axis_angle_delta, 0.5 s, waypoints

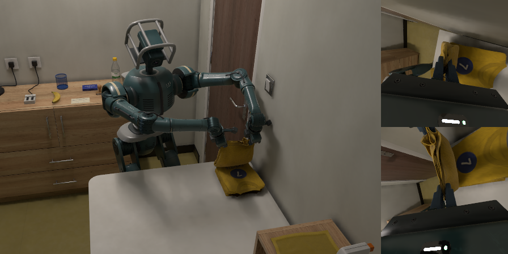R 455 189 1004, -20 56 -80, 84 -32 -43, 7. L 489 334 986, -38 24 -89, 85 -30 -44, 7. Base. Camera 1692 -899 2077, -70 50 -51, 56 83 3

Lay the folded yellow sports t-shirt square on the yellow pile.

right position: 8.4 -2.3 -9.7; rotation: -0.36 -0.93 -0.01 13.5; gripper: 0.4
left position: 8.2 -2.0 -8.2; rotation: -0.35 -0.94 -0.03 13.6; gripper: 0.6
base: 0.0 0.0 0.0
